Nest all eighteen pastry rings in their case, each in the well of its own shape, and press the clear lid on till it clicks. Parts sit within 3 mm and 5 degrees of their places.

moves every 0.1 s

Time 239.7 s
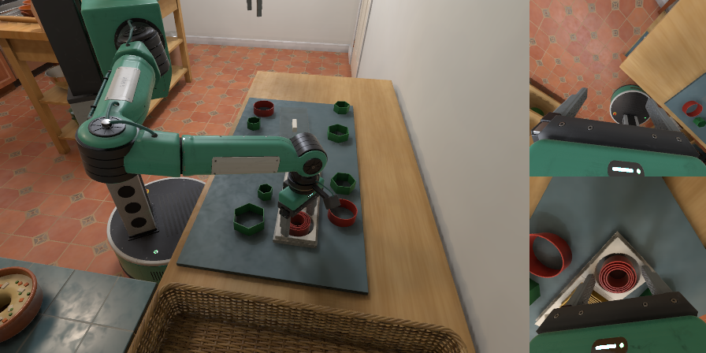C541 R521653379499600501430500429088e431583363 L489594638500600500538500407110e402554669

hold
hold
hold
R499491501
R500483501
R505480503
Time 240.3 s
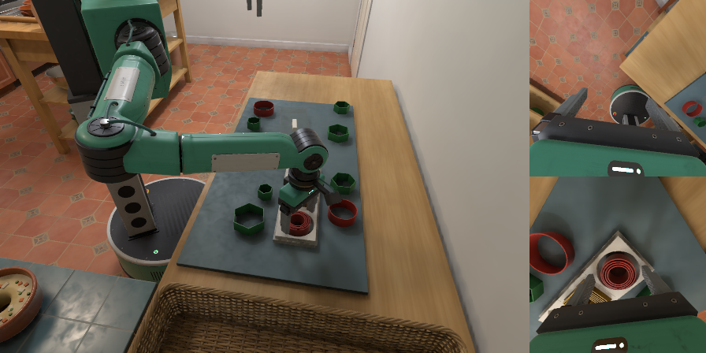C541 R521650379499600501430500429088e430583363 L489594638500600500538500407110e402554669

R513480505
R524481509
R533484512
R539490514500500499500
R541497515
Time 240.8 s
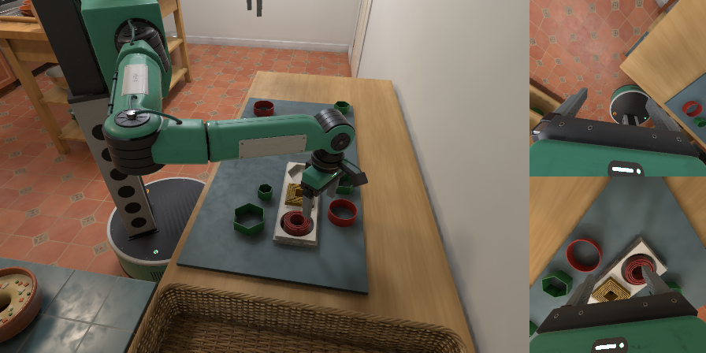C541 R536641384500600501430500429088e445580365 L489594638500600500538500407110e402554669

R538502514
R532505512499500499500
R523506509
R512505505
R505502502
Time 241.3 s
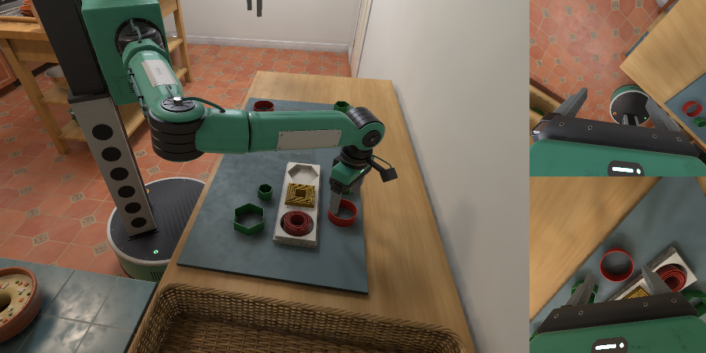C541 R551644390500600500430500429088e460577371 L489594638500600500538500407110e402554669

hold
hold
hold
hold
R498504500
R498511500499500501500
